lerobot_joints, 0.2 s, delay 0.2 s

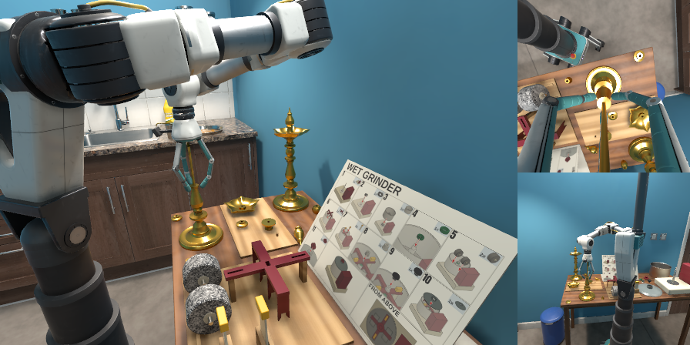R joints 102 40 -112 121 -90 73 -94, 364 -88 188, 0 0 -100, 99 -11 0, 35, tips 0 -24 200, 21 12 199, -21 12 199. Torso joints 406. Base. Camera -297 -559 509, 87 34 -35, 34 -94 -5
{"j1.pos": 102.1, "j2.pos": 39.8, "j3.pos": -112.1, "j4.pos": 121.5, "j5.pos": -90.5, "j6.pos": 72.9, "j7.pos": -93.8, "grip.pos": 20, "thumb_x.pos": 0.0, "thumb_y.pos": -23.6, "thumb_z.pos": 199.7, "index_x.pos": 20.6, "index_y.pos": 11.7, "index_z.pos": 199.3, "middle_x.pos": -21.0, "middle_y.pos": 12.1, "middle_z.pos": 199.4, "t1.pos": 405.9, "forward.pos": 0.0, "left.pos": 0.0, "turn_left.pos": 0.0}

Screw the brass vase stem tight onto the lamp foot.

{"j1.pos": 102.0, "j2.pos": 39.8, "j3.pos": -112.2, "j4.pos": 121.2, "j5.pos": -90.2, "j6.pos": 72.7, "j7.pos": -152.1, "grip.pos": 18, "thumb_x.pos": 0.0, "thumb_y.pos": -20.6, "thumb_z.pos": 199.7, "index_x.pos": 18.6, "index_y.pos": 10.7, "index_z.pos": 199.3, "middle_x.pos": -19.0, "middle_y.pos": 11.1, "middle_z.pos": 199.4, "t1.pos": 406.6, "forward.pos": 0.0, "left.pos": 0.1, "turn_left.pos": 0.0}
